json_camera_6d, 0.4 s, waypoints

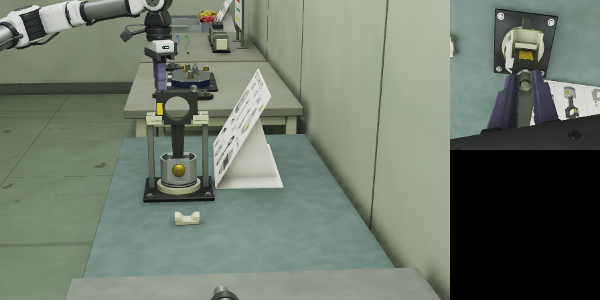R -172 -172 1682, 0 95 30, -40 -27 87, 15. Base. Camera 641, 0 -95 -30
{"arm": {"position": [-0.172, -0.172, 1.682], "rotation": [-0.916, 0.120, -0.383, -0.401, -0.275, 0.874], "gripper": 0.015}, "base": [0.000, 0.000, 0.000]}

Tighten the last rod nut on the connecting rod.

{"arm": {"position": [-0.172, -0.177, 1.681], "rotation": [-0.918, 0.119, -0.379, -0.397, -0.275, 0.875], "gripper": 0.028}, "base": [0.000, 0.000, 0.000]}
